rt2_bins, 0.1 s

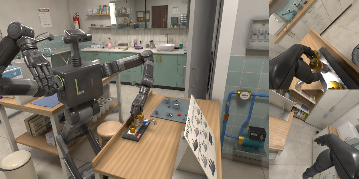R 368 -341 465, 0 0 -100, 100 0 0, 96, tips 15 -12 123, 21 106 124, 4 106 125, -13 107 122, -28 104 102. L 397 146 114, 1 -5 -100, -20 98 -5, 46, tips 15 -16 124, 23 -77 125, 6 -78 125, -10 -40 66, -21 -40 59. Base. Camera 1116 -592 703, -65 66 -37, 72 69 -4

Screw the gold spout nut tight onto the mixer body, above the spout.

0 128 128 128 128 128 128 0 128 128 128 128 128 128 128 128 128 128 128 128 128 128 128 128 128 127 128 129 143 132 128 128 128 128 128 128 128 128 128 128 128 128 128 128 128 128 128 128
